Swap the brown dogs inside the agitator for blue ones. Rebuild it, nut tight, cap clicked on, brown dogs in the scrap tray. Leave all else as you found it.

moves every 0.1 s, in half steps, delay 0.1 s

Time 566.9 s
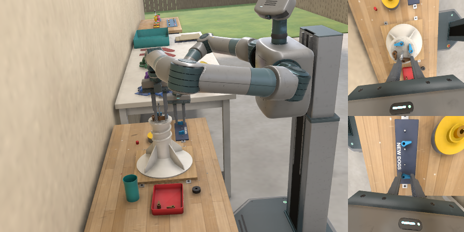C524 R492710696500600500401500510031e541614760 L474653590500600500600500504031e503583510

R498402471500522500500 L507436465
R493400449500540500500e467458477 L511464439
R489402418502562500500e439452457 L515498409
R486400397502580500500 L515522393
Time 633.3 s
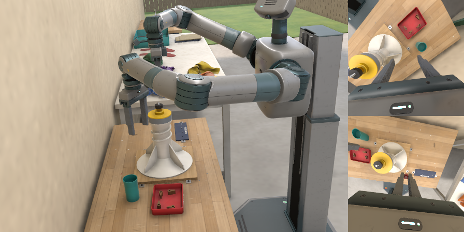C524 R473629621501600501495499600015e503566700 L451656557500600500455500411081e508594494

R499510361 L459626417500460502500e505570477
R500522389 L462622424500462502500e504568482
R501532423 L467616431500466502500e504564486
R500528458 L475598448500474502500e501554494
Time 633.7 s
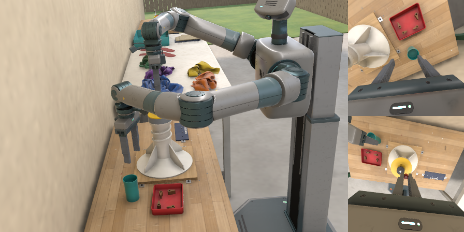C524 R472632600501600501495499600015e499567680 L444678543500600500477500403081e510606490

R503516482 L485578466500482502500
L493550481
R504500501 L497524492500494502500
hold
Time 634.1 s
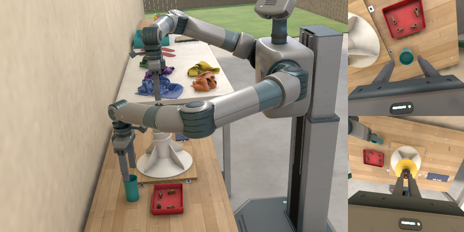C524 R472634597500600500495500600015e498568678 L441689539500600500485500401081e510611489

L500500500
hold
hold
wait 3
R501500504 L501496504
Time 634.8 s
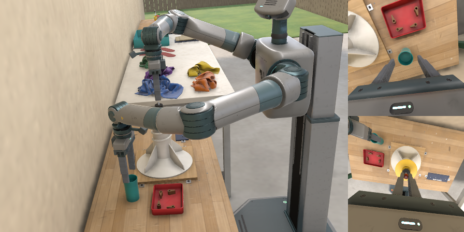C524 R472634597500600500495500600015e498568678 L441689538500600500485500401081e510611489

R501500506 L501496506
hold
hold
R504498503
hold
